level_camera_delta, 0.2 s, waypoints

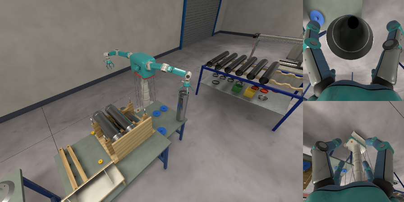R -730 897 2003, 5 100 -2, 87 -4 49, 76, tips 0 -44 123, 44 0 123, 0 44 123, -44 0 123. L 390 932 1304, -1 100 -1, 3 1 100, 126, tips 0 87 114, 87 0 114, 0 -87 114, -86 0 114. Base. Camera 1464, -3 64 77, 100 4 0

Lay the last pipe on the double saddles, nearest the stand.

R498501498500500500501t500499500i501500500m500500500r500500500 L498500498500500500500t500501499i500500500m500500500r500500500 B500500500
